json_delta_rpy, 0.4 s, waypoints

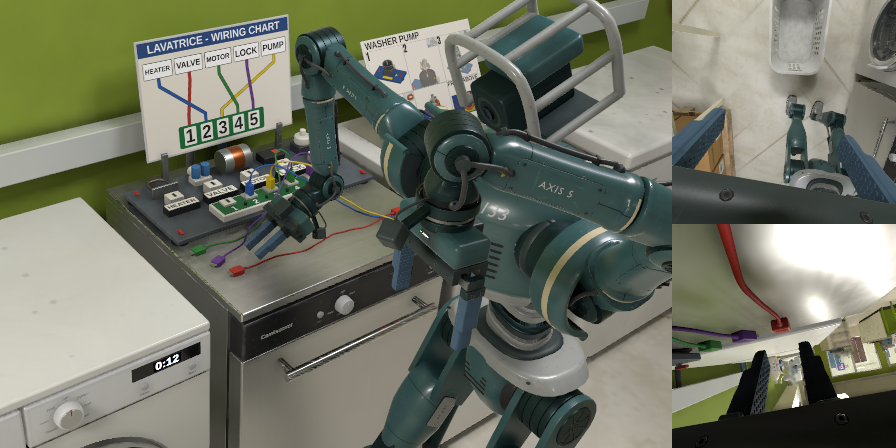R 267 -471 49, 85 13 -50, -15 99 0, 30. L 418 295 476, 0 0 -100, 0 -100 0, 110. Base. Camera 950 919 1081, -45 -72 -53, -87 49 8

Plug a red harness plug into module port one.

{"right": {"position": {"x": 36.3, "y": 5.0, "z": -32.7}, "rotation": {"roll": 0.0, "pitch": 0.0, "yaw": 0.5}, "grip": 0.28}, "left": {"position": {"x": 0.0, "y": -0.1, "z": -0.1}}, "base": {"forward": 0.0, "left": 0.1, "turn_left": 0.0}}
